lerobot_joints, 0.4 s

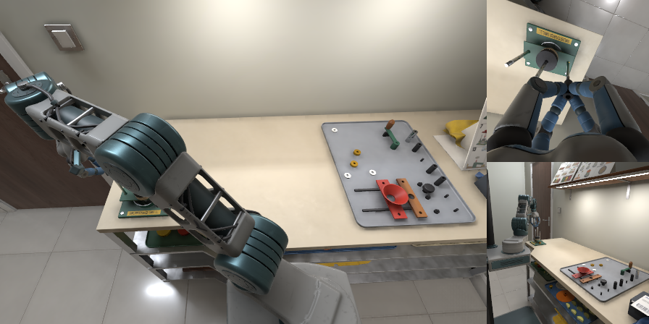R joints -55 -6 36 62 22 76 -23, 441 538 203, 12 3 -99, 46 88 8, 11, tips 0 -15 156, 16 0 156, 0 15 156, -15 0 156. Torso joints 584. Base. Head -3 52. Camera 16 160 730, 62 -3 -78, -5 -100 0
{"j1.pos": -54.9, "j2.pos": -5.6, "j3.pos": 36.2, "j4.pos": 61.8, "j5.pos": 21.7, "j6.pos": 76.0, "j7.pos": -22.9, "grip.pos": 7, "thumb_x.pos": 0.0, "thumb_y.pos": -14.8, "thumb_z.pos": 156.4, "index_x.pos": 15.6, "index_y.pos": 0.0, "index_z.pos": 156.1, "middle_x.pos": 0.0, "middle_y.pos": 15.5, "middle_z.pos": 156.3, "ring_x.pos": -14.8, "ring_y.pos": 0.0, "ring_z.pos": 156.2, "t1.pos": 584.4, "forward.pos": 0.0, "left.pos": 0.0, "turn_left.pos": 0.0, "pan.pos": -2.9, "tilt.pos": 51.5}

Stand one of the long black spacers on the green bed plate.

{"j1.pos": -55.5, "j2.pos": -6.3, "j3.pos": 35.1, "j4.pos": 65.2, "j5.pos": 24.6, "j6.pos": 72.2, "j7.pos": -24.2, "grip.pos": 0, "thumb_x.pos": 0.0, "thumb_y.pos": -3.6, "thumb_z.pos": 150.8, "index_x.pos": -1.4, "index_y.pos": 0.0, "index_z.pos": 146.6, "middle_x.pos": 1.0, "middle_y.pos": -2.5, "middle_z.pos": 146.3, "ring_x.pos": 1.2, "ring_y.pos": 0.0, "ring_z.pos": 147.9, "t1.pos": 584.4, "forward.pos": 0.1, "left.pos": 0.0, "turn_left.pos": 0.0, "pan.pos": -2.8, "tilt.pos": 51.5}
